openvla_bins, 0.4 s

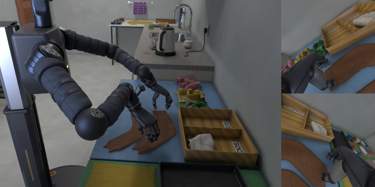R 34 181 1003, 2 88 47, 82 25 -51, 50, tips 15 15 124, 21 79 125, 4 80 125, -13 80 122, -28 82 109. L 116 74 1264, -1 93 37, -100 1 -5, 50, tips 15 -14 125, 21 -79 125, 4 -79 126, -12 -80 122, -28 -81 109. Base. Camera 670, 2 -90 -43

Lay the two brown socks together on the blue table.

120 158 146 130 143 134 131 128 128 128 128 128 128 128 128 128 128 128 128 128 128 128 130 152 135 128 128 128 134 128 128 128 128 128 128 128 128 128 128 128 128 128 128 128 128 128 128
